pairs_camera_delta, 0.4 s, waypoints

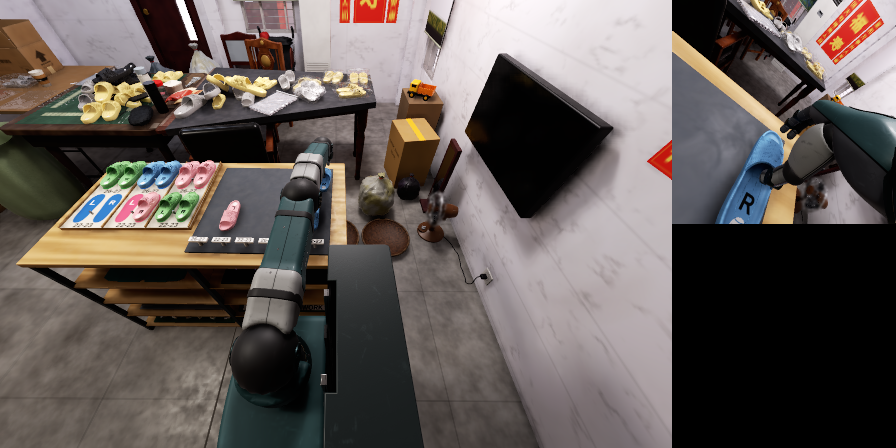R -51 -254 1113, 2 57 82, 9 -82 57, 66, tips 15 7 125, 21 88 126, 4 87 125. Base. Head -90 50. Camera 746, 0 -64 -77

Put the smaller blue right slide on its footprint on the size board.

position x=+0 y=+11 z=+14 rotation rx=+0.1 ry=+0.0 rz=+0.0 grip=+2 thumb thumb_x=+0 thumb_y=-2 thumb_z=+0 index index_x=+0 index_y=-1 index_z=+0 middle middle_x=+0 middle_y=+2 middle_z=+0 | base forward=+0 left=+0 turn_left=+0.0
